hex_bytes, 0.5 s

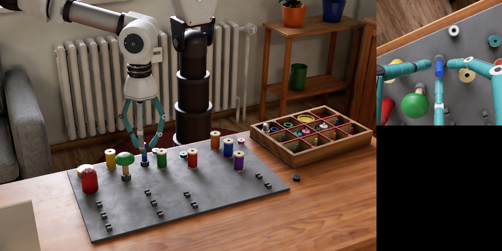R -121 626 1082, 0 100 0, 87 0 -50, 29, tips 0 -21 200, 18 10 200, -18 10 199. Base. Camera 1534, 0 46 89, 100 1 0

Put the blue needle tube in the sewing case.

800800800800800800ED380086880079B7C480184C7D7802800800800
